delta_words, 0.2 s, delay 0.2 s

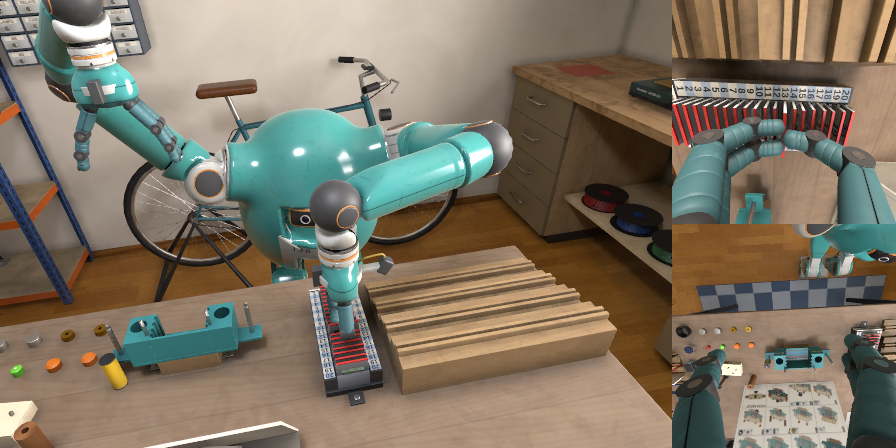R -359 273 648, 0 100 0, 99 0 17, 126, tips 0 -75 146, 12 74 147, -12 74 147. L -21 533 496, -1 100 0, 16 0 -99, 0, tips 0 8 129, 12 -7 130, -12 -7 130. Base. Camera 598, -3 55 83, 100 6 0

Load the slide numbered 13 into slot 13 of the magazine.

R right 0 L right 1 down 4 near 1t500498499i500502499m500502499 B500500500
